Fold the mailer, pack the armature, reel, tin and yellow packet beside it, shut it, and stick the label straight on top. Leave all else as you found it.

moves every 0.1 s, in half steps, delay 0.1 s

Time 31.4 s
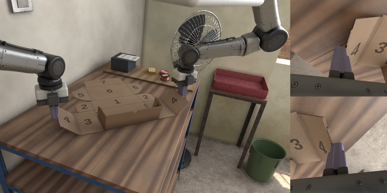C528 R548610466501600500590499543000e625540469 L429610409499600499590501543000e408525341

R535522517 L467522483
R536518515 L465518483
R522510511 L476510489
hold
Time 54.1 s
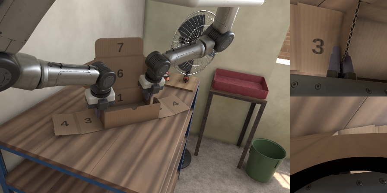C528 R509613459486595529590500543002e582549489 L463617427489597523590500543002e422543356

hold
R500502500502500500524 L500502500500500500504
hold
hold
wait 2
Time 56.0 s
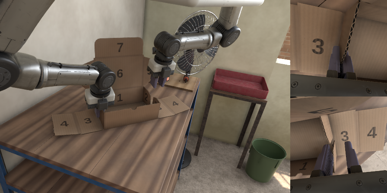C528 R520596456492599515590500543026e592543494 L463617427489597523591500542002e422543356

R598544541480502490500
R595558542489500494500e572442517
R586564540e557452510
R571560533e542468503
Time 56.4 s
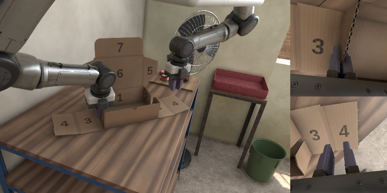C528 R541604464500600500590500543016e609531499 L463617427489597523591500543002e422543356

R552550523
R536536515
R519520508
R507508504
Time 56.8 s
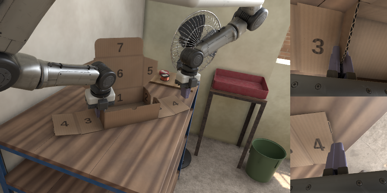C528 R553615469500600500590500543000e616526499 L463617427489597523590500543002e422543356

hold
R500500500
hold
R500504500
R500510500
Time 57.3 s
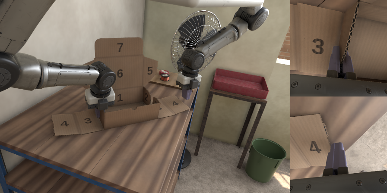C528 R554616470500600500590500543000e616526499 L463617427489597523591500543002e422543356

R498518500
R498528500
R498530500
R500524498
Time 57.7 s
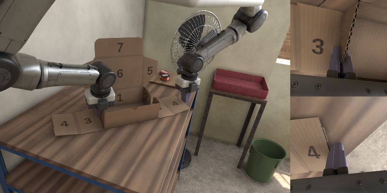C528 R554621470500600500590500543000e615528498 L463617427489597523590500543002e422543356

R496514497
R487504493
R483498494
hold
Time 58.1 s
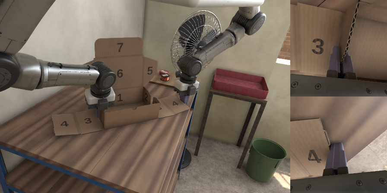C528 R552623469500600500590500543000e613530497 L463617427489597523590500543002e422543356

R495494497
R495484497
R493474496
R489468496
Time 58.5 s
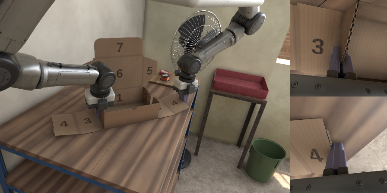C528 R551621468501600500590499543000e613531497 L463617427489597523590500543002e422543356

R485466493
R482466490e494494511
R478466489
R474468487
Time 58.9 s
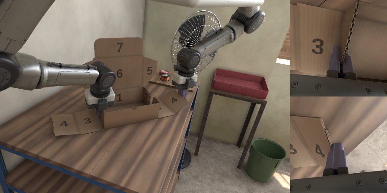C528 R549614467501600500590499543000e613529498 L463617427489597523591500543002e422543356

R476476487500500502540
R485488493500500502540
R495496497500500500540
R498500500500500500540
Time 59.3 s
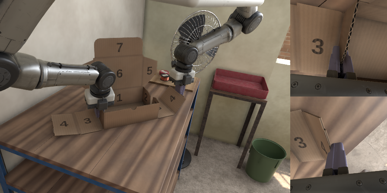C528 R545610465500600500591500542003e611530499 L463617427489597523591500542002e422543356

R498502500500498500540
R498502500500498500540
R498500500500500500540
R500500500500500500536
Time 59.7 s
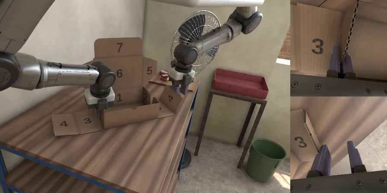C528 R545610465500600500590500543039e611530499 L463617427489597523591500542002e422543356

hold
R500502500500500500500
hold
hold
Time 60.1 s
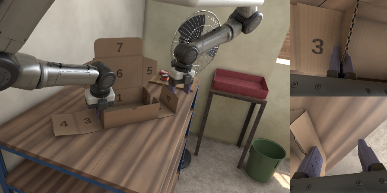C528 R545610465500600500590500543070e611530499 L463617427489597523591500542002e422543356

R495496497497500505500
R484484490493500515500
R472474486490500520500
R465472483489500524500
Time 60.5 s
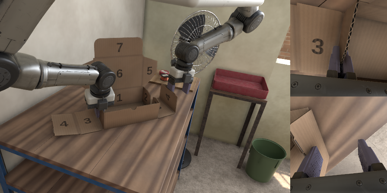C528 R542607464492600496590508543070e612529499 L463617427489597523591500542002e422543356

R463478482488500526500
R461482480487500526500
R457488479487500526500
R453492478488500526500
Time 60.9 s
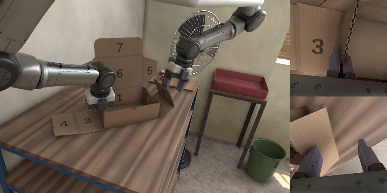C528 R534603460474596487587529541070e614527499 L463617427489597523591500542002e422543356

R452498476489500524500
R450502475489500524500
R452504476490500520500e479522494
R454504476
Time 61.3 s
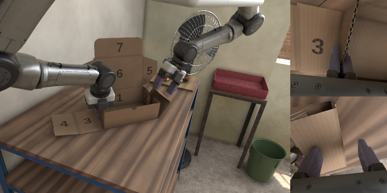C528 R523602455457588480580548538070e612531497 L463617427489597523591500542002e422543356

R455504479 L500502500500498500500
R459508481
R466510485
R474512487
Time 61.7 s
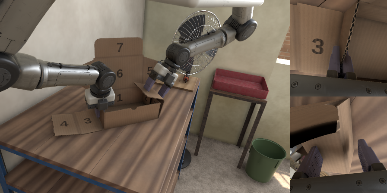C528 R514604451455586478578550537070e606537495 L463617427489597523590500543002e422543356

R478510489500500500488
R480510490
R485510493503500495482
R493512496507500487500
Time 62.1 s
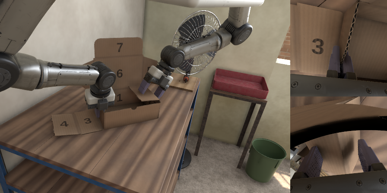C528 R509606448455587479578550537070e601541493 L463617427489597523590500543002e422543355

R498512500510500482500
R502512500511500478500
R502512500511500478490 L502502500
R502512500511500476500e461512500
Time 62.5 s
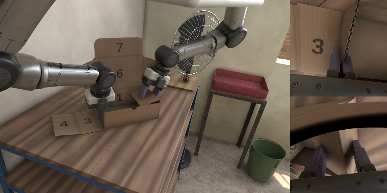C528 R509608448467593485584536540049e595544491 L463617427489597523590500543002e422543355

R502514498511498476500
R502516500512498474500
R506520501512500472489
R509522504515500468500
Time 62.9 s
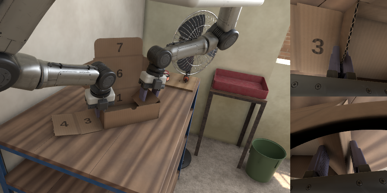C528 R510610449486599493589516543039e587547491 L463617427489597523590500543002e422543356

R508526502511500476490
R509522504506500489488
R511522504500500498490
R510524502
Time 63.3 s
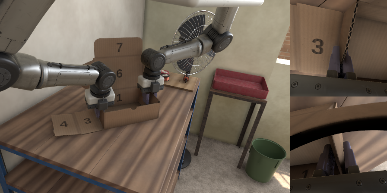C528 R512614450500600501590499543018e581550489 L463617427489597523590500543002e422543355

R508524502500500500497
R506526501500500500500
R502528498
hold
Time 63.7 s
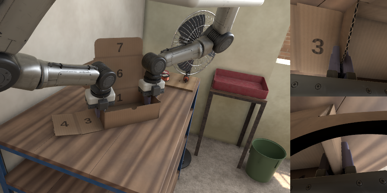C528 R513618450500600500590500543014e582550488 L463617427489597523590500543002e422543356

R500500500500500500500 L500500500
hold
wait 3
R502512500
R502522500
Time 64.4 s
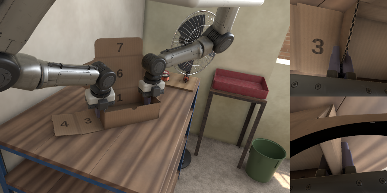C528 R513618450500600500590500543014e582550488 L463617427489597523590500543002e422543356

R504524501
R504520501
R504512501
R502504500500500502494
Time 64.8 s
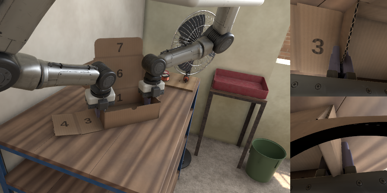C528 R513619450500600500590500543014e582551487 L463617427489597523590500543002e422543356

R502502500
hold
hold
hold
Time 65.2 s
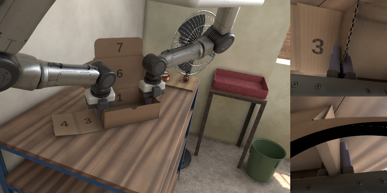C528 R513619450500600500590500543009e582551488 L463617427489597523590500543002e422543356

R498504498500500500500
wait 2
R500510498
R500518498
R500526498
R500532498
hold
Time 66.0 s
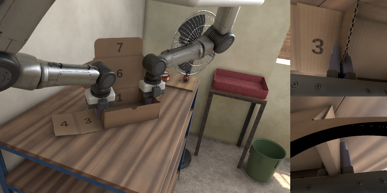C528 R513619450500600500590500543009e582550487 L463617427489597523590500543002e422543355

R498532498500500500507
hold
hold
hold
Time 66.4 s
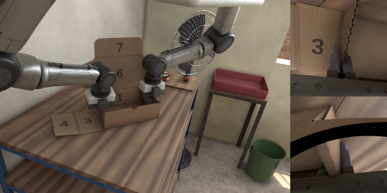C528 R513619450500600500590499543009e582551487 L463617427489597523590500543002e422543355

hold
R500526498500500500500
hold
hold
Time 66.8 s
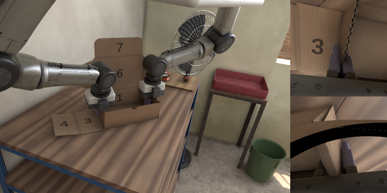C528 R513619450499600500590501543016e582551487 L463617427489597523590500543002e422543355

R502526498
R502516498
R502506498500500498492
R502504498
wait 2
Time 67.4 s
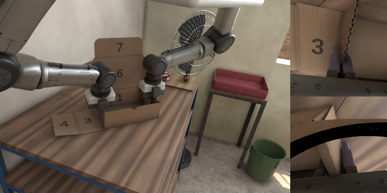C528 R513619450499600500590501543016e583551487 L463617427489597523590500543002e422544356

hold
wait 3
L500500498500500500524
hold
hold
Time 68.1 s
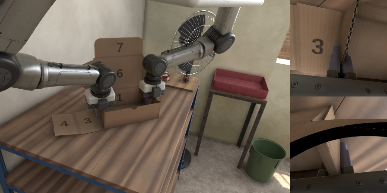C528 R513619450500600500590500543009e583551487 L463617427489597523590500543002e422543356

hold
hold
hold
L500494498
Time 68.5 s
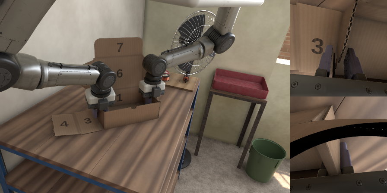C528 R513619450500600500590500543009e583551487 L464617427489597523590500543026e422543356

L501482494
L504462491
L505440485
L502426480498500498500
